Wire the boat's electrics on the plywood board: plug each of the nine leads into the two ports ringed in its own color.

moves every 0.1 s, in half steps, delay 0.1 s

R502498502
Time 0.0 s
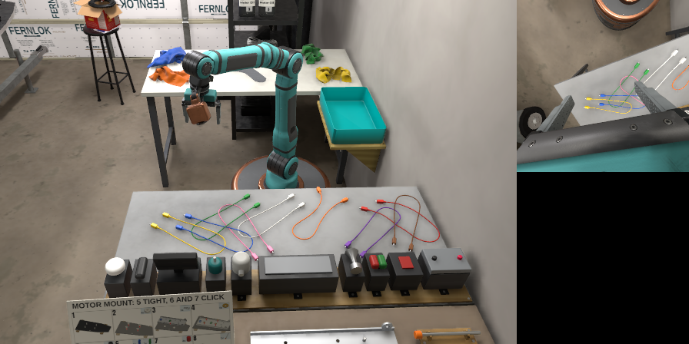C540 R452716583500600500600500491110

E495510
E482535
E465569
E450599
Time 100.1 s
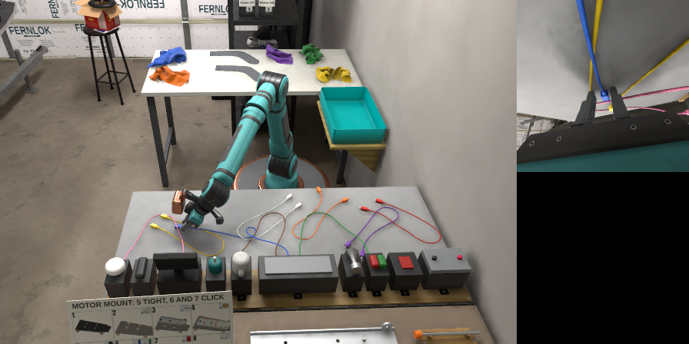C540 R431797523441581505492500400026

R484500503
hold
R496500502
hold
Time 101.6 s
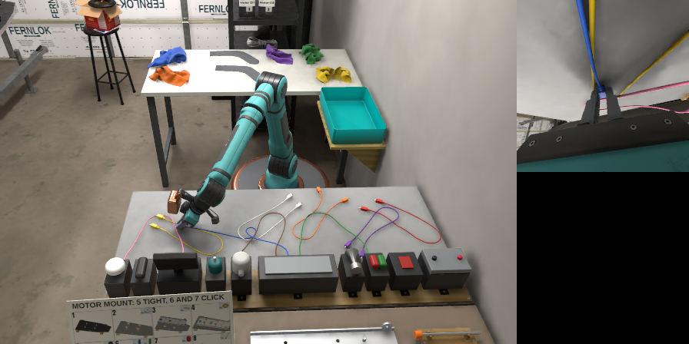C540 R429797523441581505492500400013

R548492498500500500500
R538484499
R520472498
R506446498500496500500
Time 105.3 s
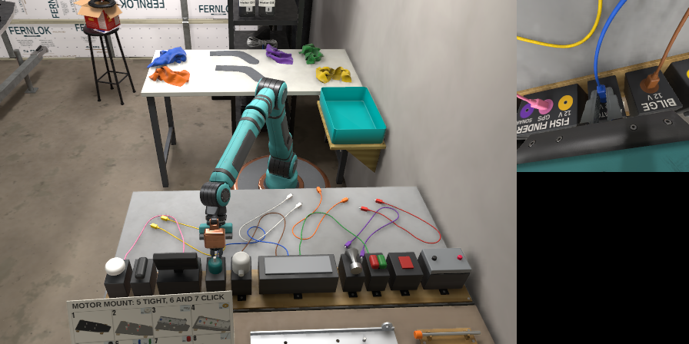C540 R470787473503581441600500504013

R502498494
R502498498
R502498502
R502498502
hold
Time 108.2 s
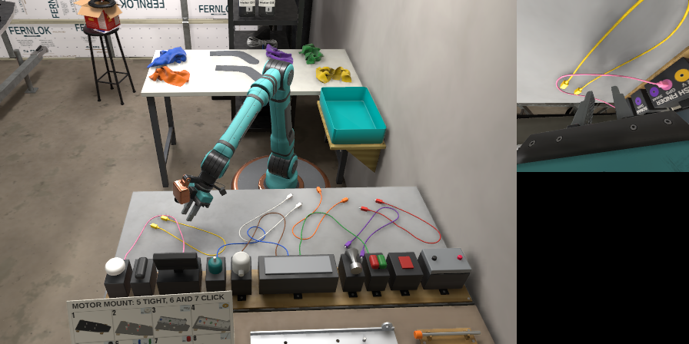C540 R434778521448582476541499409032

R417498519503594499500
R423498507502590498500
R432500495502580500500
R447502489502566500500
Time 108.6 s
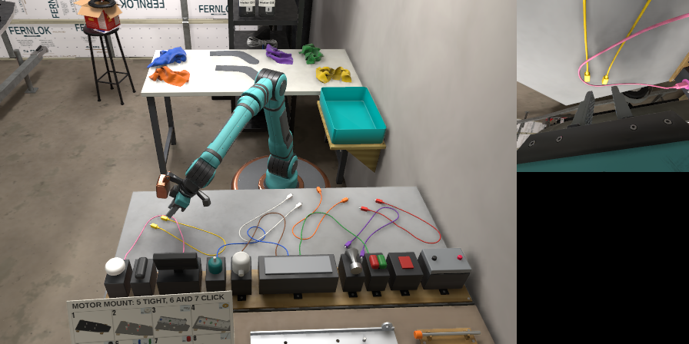C540 R418778524445583509484499401032

R468502485500544500500
R485502486500524500500
R496498491501510502500
hold
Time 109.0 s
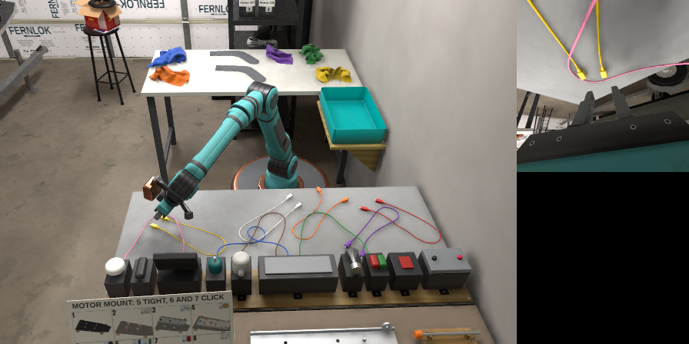C540 R412779521449583523458500409032

hold
R501498502500500500500
hold
hold
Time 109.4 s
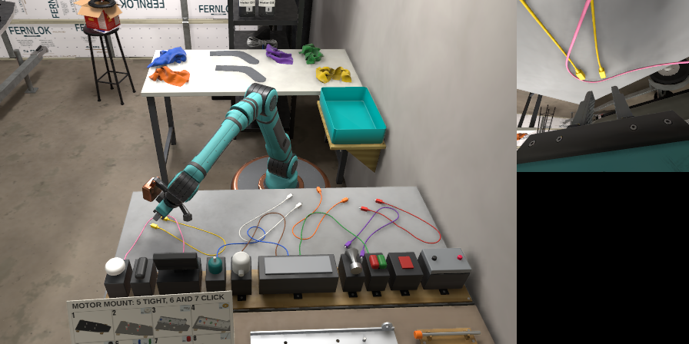C540 R412779521449583524458500409032

R499496503
R495496504
R486496509
R477498513
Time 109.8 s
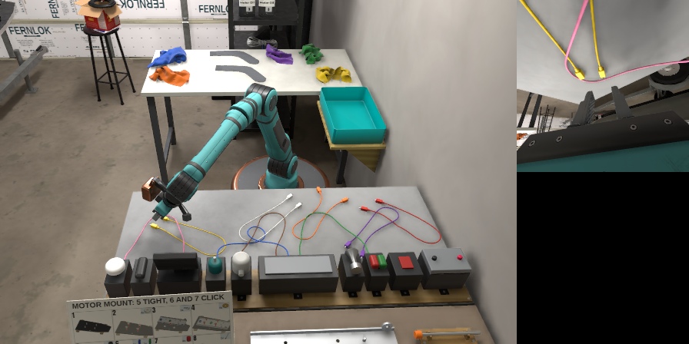C540 R411779521449583524458500409032

R474498515501502502500
R474504515
R483526510
R490550507
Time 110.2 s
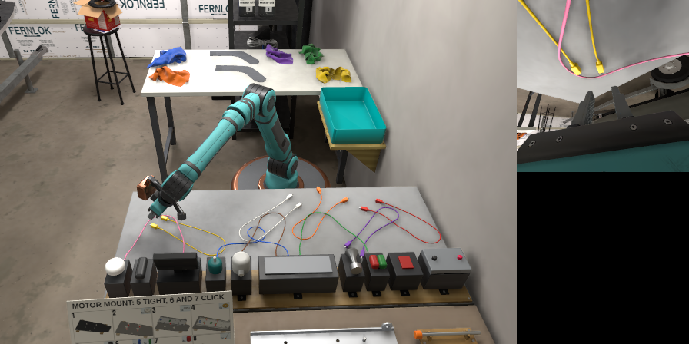C540 R406781524449583525457500410032

R497572504
R501578502
R503562501
R503536501
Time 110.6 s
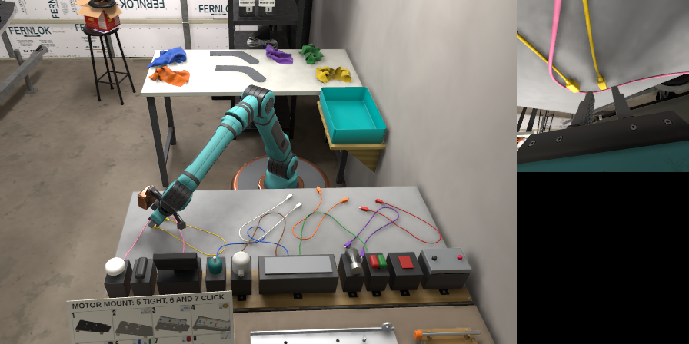C540 R405795524449582525457500410032

R504512503
hold
hold
R501496502500500500468
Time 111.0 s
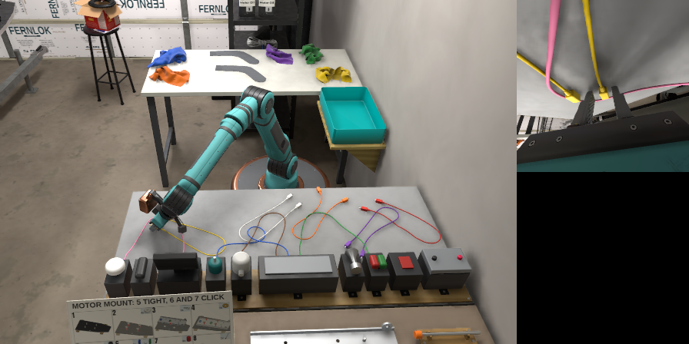C540 R405797524449582525457500410032

hold
hold
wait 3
R503486501
R503470501
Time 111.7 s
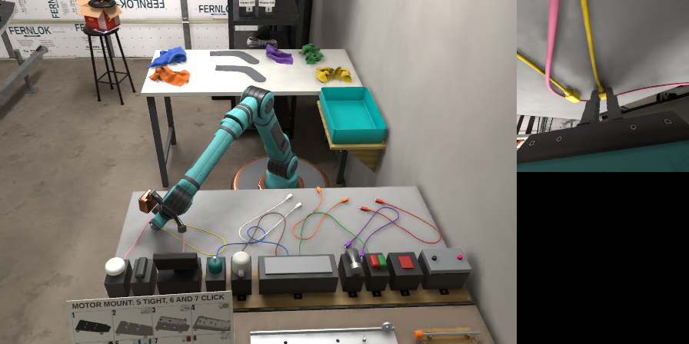C540 R405797524449582525457500410013

R501436502499498503500
R500406504
R498380510495494504500
R495372513493488508500
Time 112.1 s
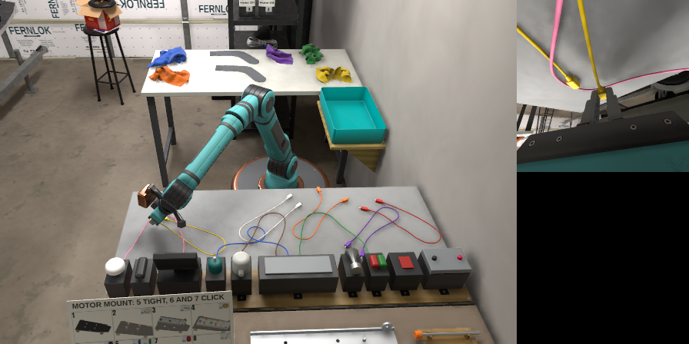C540 R405785524448582524458499409013

R491368519488482512500
R488366523487478514500
R487366527484478515500
R488366525484476514500
